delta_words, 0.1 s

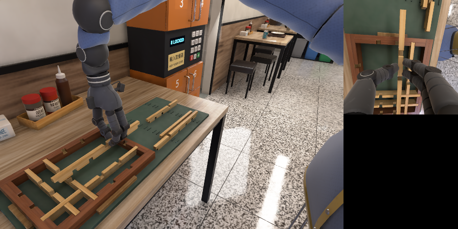R -174 388 515, 8 100 -3, 83 -8 -55, 6, tips 0 -15 175, 15 12 178, -15 13 178. Base. Camera 489, 2 50 86, 100 -4 0

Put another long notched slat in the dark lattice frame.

R left 29 down 1 near 26 tipleft 1 close 6t500525487i500478490m500480491 B500500500
